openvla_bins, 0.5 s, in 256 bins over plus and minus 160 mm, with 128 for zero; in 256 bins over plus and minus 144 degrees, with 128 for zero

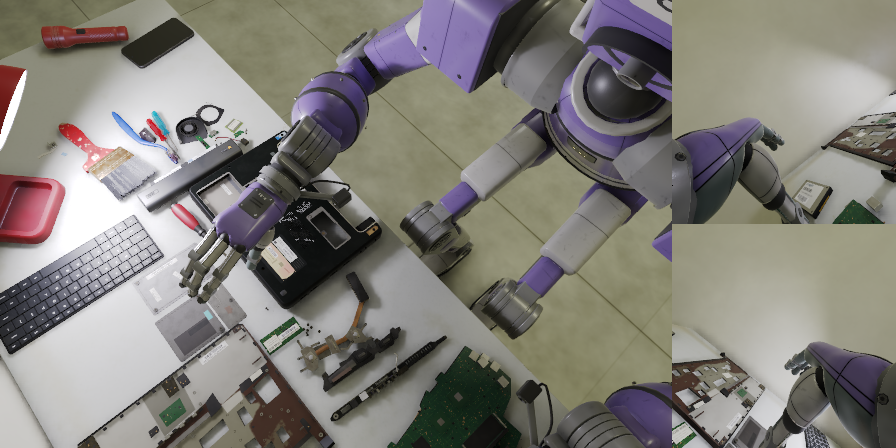R -155 77 688, -43 78 45, -43 27 -86, 96, tips 15 -12 123, 21 106 124, 4 106 125, -13 107 122. L 108 356 568, -60 60 53, 64 -4 77, 96, tips 15 12 123, 23 -106 124, 6 -106 125, -10 -40 66. Base. Camera 788, 8 -45 -89

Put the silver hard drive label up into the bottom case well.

128 128 128 128 128 128 255 128 128 128 128 128 128 128 128 128 128 128 128 115 138 127 127 136 132 226 128 120 129 129 136 129 128 135 128 128 128 128 128 128 128
